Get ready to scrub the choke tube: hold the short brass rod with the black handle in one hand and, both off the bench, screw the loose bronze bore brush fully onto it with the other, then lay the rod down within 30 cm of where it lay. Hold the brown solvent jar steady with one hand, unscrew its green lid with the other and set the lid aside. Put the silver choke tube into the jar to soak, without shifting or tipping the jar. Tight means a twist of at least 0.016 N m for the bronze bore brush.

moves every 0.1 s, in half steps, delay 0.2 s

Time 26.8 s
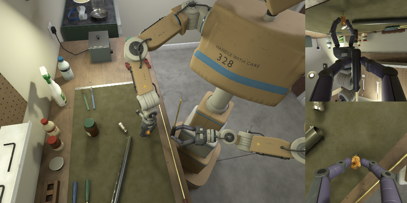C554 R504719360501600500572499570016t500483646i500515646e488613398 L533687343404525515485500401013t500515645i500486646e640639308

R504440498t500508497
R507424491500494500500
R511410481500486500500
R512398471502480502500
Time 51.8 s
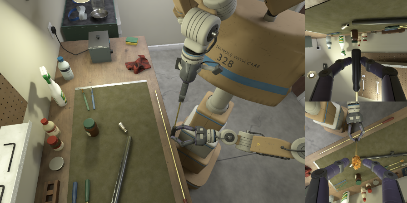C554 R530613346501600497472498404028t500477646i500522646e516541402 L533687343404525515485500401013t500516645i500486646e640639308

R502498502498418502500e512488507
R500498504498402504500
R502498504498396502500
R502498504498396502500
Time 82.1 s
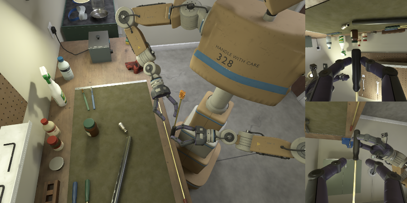C554 R526670358534538414593500537040t500472646i500528647e476612456 L533687343404525515485500401013t500516645i500486646e640639308

hold
R506496498
hold
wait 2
R507500491
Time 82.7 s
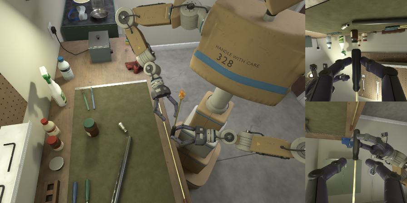C554 R526670357534538414593500537040t500472646i500528647e476612456 L533687343404525515485500401013t500516645i500486646e640639308

R511504479
R516510467
R517514459
R518512463
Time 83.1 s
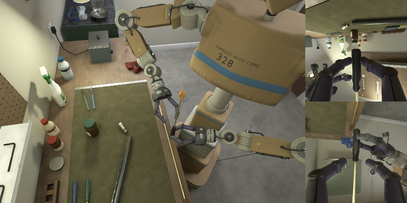C554 R528672353534538414593500537040t500472646i500528647e476615450 L533687343404526515485500401013t500516645i500486646e640639308

R514510473
R511506481
R511504483
hold
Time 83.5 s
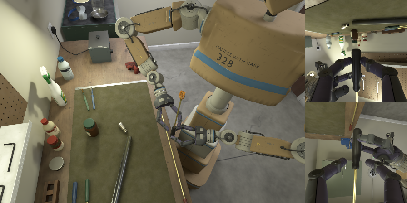C554 R530675346534537414593500537040t500472646i500528647e476618443 L533687343404526515485500401013t500516645i500486646e640639308

hold
hold
R504498500500500498500
R504498500
Rt500505500i500495500
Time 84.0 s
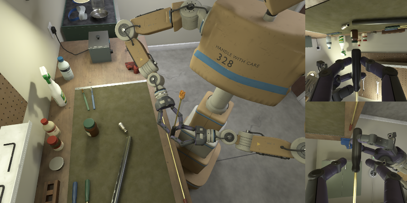C554 R531675345534538414593500537040t500472646i500528647e476619441 L533687343404525515485500401013t500516645i500486646e640639308

hold
Rt500505500i500495500
Rt500505500i500495500
Rt500505500i500495500
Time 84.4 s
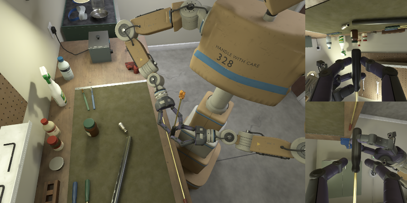C554 R531675345534537414593499537032t500476646i500524647e476619441 L533687343404525515485500401013t500516645i500486646e640639308

Rt500505500i500495500
Rt500505500i500495500
Rt500505500i500495500
Rt500505500i500495500
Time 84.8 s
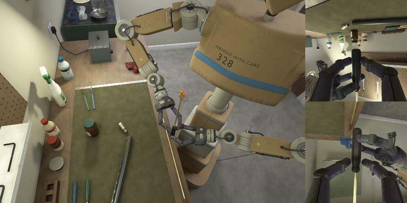C554 R531675345534537414593499537020t500482646i500519647e476619441 L533687343404525515485500401013t500516645i500486646e640639308

Rt500501500i500499500
Rt500511495i500483493
Rt500521489i500469483
Rt500528484i500460474
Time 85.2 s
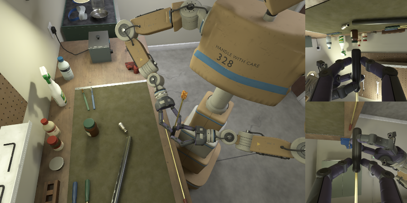C554 R531675345534537414593499537015t500485646i500516647e476619441 L533687343404525515485500401013t500516645i500486646e640639308

hold
Ri500461475
Rt500527485
hold
hold
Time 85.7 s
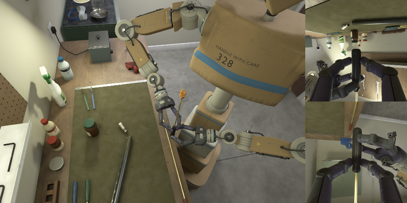C554 R531675345534537414593499537011t500487645i500514646e476619441 L533687343404525515485500401013t500515645i500486646e640639308

hold
hold
R502498504
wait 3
Lt500486494i500522490
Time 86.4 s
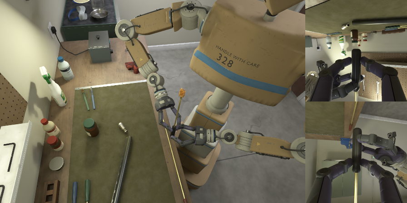C554 R531675345534537414593499537011t500487645i500514646e476619442 L533687343404526515485500401013t500515645i500486646e640639308

Lt500501500i500501500
Lt500502500i500498500
Lt500504500i500497500
Lt500510500i500489499
Lt500515500i500484499
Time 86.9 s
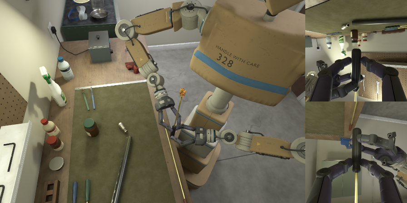C554 R531675345534537414593499537011t500487645i500514646e476619442 L533687343404525515485500401018t500518645i500483647e640639308

Lt500510501i500487500
Li500494501
hold
hold
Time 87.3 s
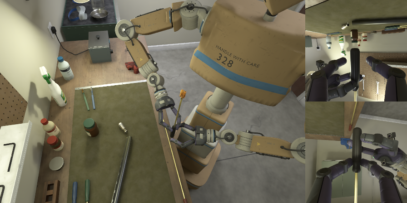C554 R531675345534537414593499537011t500487645i500514646e476619442 L533687343404525515485500401045t500531646i500469646e640639308

hold
R504494500
hold
L504496500
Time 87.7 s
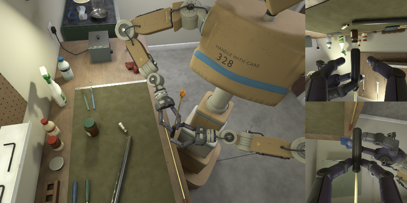C554 R531675345534537414593499537011t500487645i500514646e476619442 L533687343404525515485500401046t500531646i500469647e640639308

R502490502 L508496499
R502480502 L512494499
R500466504502500502500 L522492499
R493450511506500502500 L538488496e521488483
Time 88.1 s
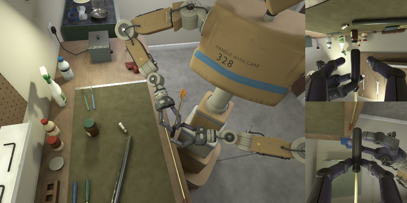C554 R531674345534537414593499537011t500487645i500514646e476618442 L534687343404526515485500401046t500531646i500469647e641639307

R476460526518500505500 L552484493
R453496547535500508500e490432537 L558482492
R434524564547500511500e495434538 L560484494
R425538573551502513500e498444530 L556484492
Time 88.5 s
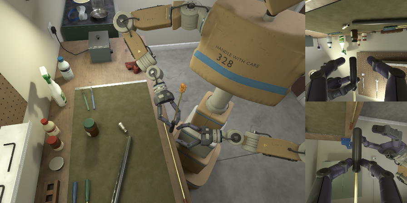C554 R527667349533546418593498536011t500487645i500514646e474607449 L542685342404526515485500401046t500531646i500469647e648636303

R429542577553502513500e499462512 L542488495500500500500e542498493
R437546580555504514500e498472498 L526490496e534504498
R448548588555504516500e497478482 L516494499e522504501
R462552593555504516500e494482470 L508496499e508500499
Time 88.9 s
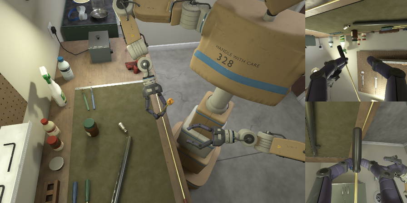C554 R511676366527576441594493533011t500487645i500514646e474598454 L552682340405526514485500401046t500531646i500469647e657635301

R472552596555504516500e493488456
R480552599553504517500e493494448
R485554603553504519500e494506444
R487556603553506519500e498518434
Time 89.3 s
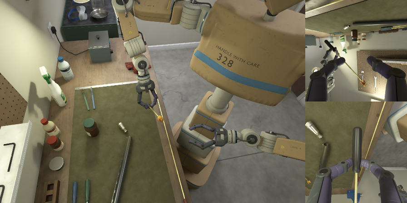C554 R502688387516595474596492527011t500487645i500514646e473596448 L553682340404526515485500401046t500531646i500469647e658635301

R488556599551506519500e499526430
R488554599549504519500e505532426
R490556591545504519500
R494558569535504516500
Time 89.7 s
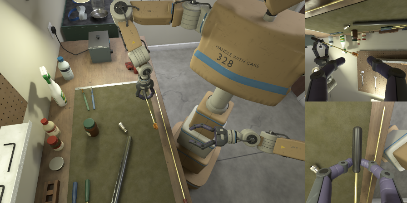C554 R498701409502599511598496521011t500487645i500514646e473601435 L553682340405526515485500401046t500531646i500469647e659635301

R497562544523502511500
R501562520e515556481
R502554506e512548497
R502538502
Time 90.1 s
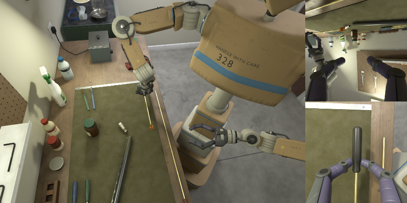C554 R496715423494594534598500518011t500487645i500514646e476612426 L553682340405526515485500401046t500531646i500469647e659635301

R502524500
R502518500
R502512502
hold
